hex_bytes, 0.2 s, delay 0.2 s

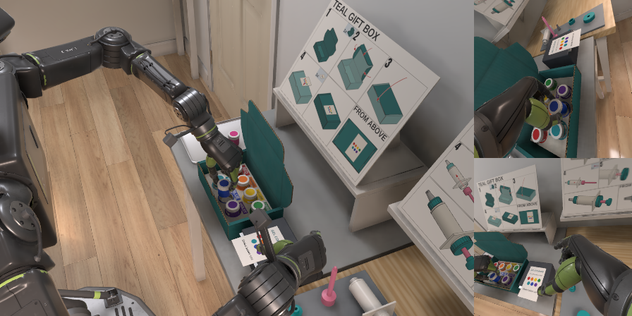R 90 726 545, -22 67 71, 96 1 29, 64, tips 15 -6 124, 16 101 125, 6 44 74, -10 40 66, -21 39 59. L -42 875 841, 0 100 0, -83 -1 55, 17, tips 15 -25 124, 15 -69 125, 7 -45 63, -10 -42 56, -22 -42 51. Base. Camera 951, -1 68 73, 100 1 0

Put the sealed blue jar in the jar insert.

8008008008008008005658008008008008008008008008008008008008008008007FD7F282880A7F9800FB0800800800800800800800800800800800800800800800800800800
